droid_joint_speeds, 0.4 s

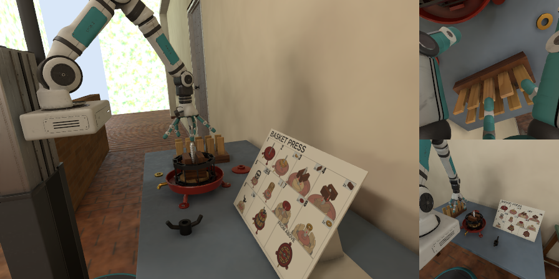R joints -27 33 114 0 33 -68, 485 214 192, -1 -1 -100, -9 100 -1, 113, tips 0 -69 147, 113 -37 129, 37 50 147, -37 51 147, -113 -37 129. Torso joints 785. Base. Camera 355 -943 470, 19 95 -26, 97 -21 -7

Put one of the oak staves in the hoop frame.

[-0.37, 0.39, -0.53, -0.02, 0.13, 0.63, 0.48, 0.000, 0.026, 0.000, 0.000, 0.000, 0.000, -0.020, -0.028, 0.000, 0.020, -0.027, 0.000, 0.000, 0.000, 0.000, 0.000, 0.000, 0.000, 0.000]
